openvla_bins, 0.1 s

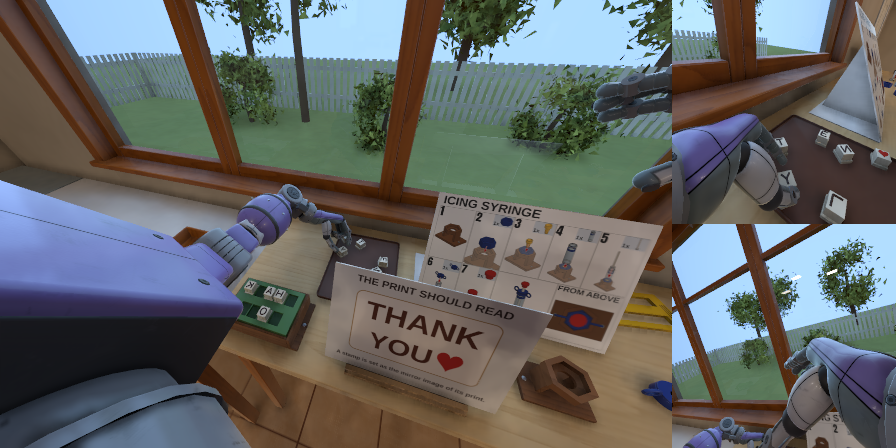R 268 -85 202, -74 12 66, 29 -83 47, 96, tips 15 -12 123, 21 106 124, 4 106 125, -13 107 122. L 19 68 715, 36 92 13, -81 38 -45, 19, tips 15 -23 124, 15 -71 125, 7 -43 74, -10 -40 66. Base. Camera 559, 0 -76 -65

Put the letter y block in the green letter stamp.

128 128 128 128 128 128 255 128 128 128 128 128 128 128 128 128 128 128 128 128 130 130 128 128 128 49 128 128 128 128 128 128 128 128 128 128 128 128 128 128 128
